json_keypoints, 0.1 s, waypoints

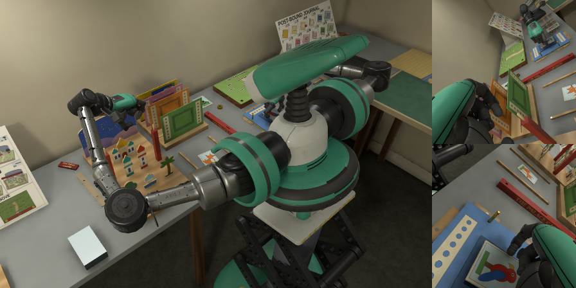R 398 -313 25, -1 0 -100, 1 100 0, 34, tips 16 14 110, 15 80 112, 6 45 63, -10 43 56, -22 41 51. L 477 290 261, 7 -26 -96, -23 94 -26, 17, tips 17 -24 107, 17 -69 108, 6 -43 74, -10 -41 66, -21 -39 60. Base. Camera -374 664 992, 56 -47 -68, -65 -76 0
{"right": {"points": [399.0, -313.1, 145.2, 397.4, -340.2, 25.3, 397.8, -286.4, 25.2], "thumb": [15.5, 13.5, 110.5], "index": [15.4, 79.9, 111.5], "middle": [6.0, 44.9, 62.7], "ring": [-10.2, 42.8, 56.4], "little": [-22.0, 41.3, 51.1]}, "left": {"points": [469.0, 321.0, 377.1, 472.6, 307.7, 256.4, 481.2, 273.0, 266.2], "thumb": [16.8, -24.2, 106.6], "index": [16.9, -69.2, 107.8], "middle": [6.4, -43.4, 73.7], "ring": [-9.9, -40.6, 66.3], "little": [-21.1, -38.7, 59.8]}, "base": [0.0, 0.0, 0.000]}

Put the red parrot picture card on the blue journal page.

{"right": {"points": [401.6, -313.2, 137.5, 400.1, -332.6, 17.6, 400.4, -294.2, 17.5], "thumb": [14.9, 21.6, 109.6], "index": [16.1, 72.9, 109.6], "middle": [6.0, 45.0, 63.5], "ring": [-10.3, 43.0, 56.3], "little": [-21.6, 41.3, 51.0]}, "left": {"points": [469.1, 320.9, 377.1, 472.5, 307.9, 256.5, 481.0, 272.9, 266.2], "thumb": [16.8, -24.2, 107.6], "middle": [6.4, -43.1, 73.3], "ring": [-9.9, -40.7, 65.7], "little": [-20.8, -38.7, 59.8]}, "base": [0.1, 0.4, 0.000]}
